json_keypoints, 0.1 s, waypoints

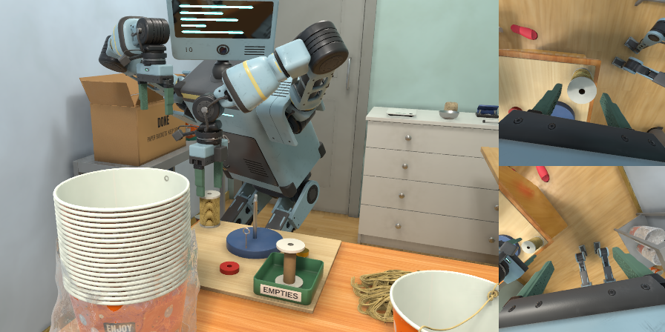R 431 29 294, 0 0 -100, 0 -100 0, 110. L 432 256 113, 0 0 -100, -96 -28 0, 72. Base. Camera 1157 1096 485, -69 -67 -27, -70 72 2
{"right": {"points": [430.9, 28.9, 414.0, 430.9, 93.9, 294.0, 430.9, -36.1, 294.0]}, "left": {"points": [431.2, 256.0, 232.7, 387.4, 243.2, 112.5, 475.8, 268.9, 112.8]}, "base": [0.0, 0.0, 0.000]}

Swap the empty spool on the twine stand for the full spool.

{"right": {"points": [431.2, 28.9, 414.0, 431.1, 93.9, 294.0, 431.1, -36.1, 294.0]}, "left": {"points": [431.6, 256.3, 222.7, 387.8, 243.4, 102.6, 476.3, 269.1, 102.9]}, "base": [-0.5, -0.3, 0.000]}
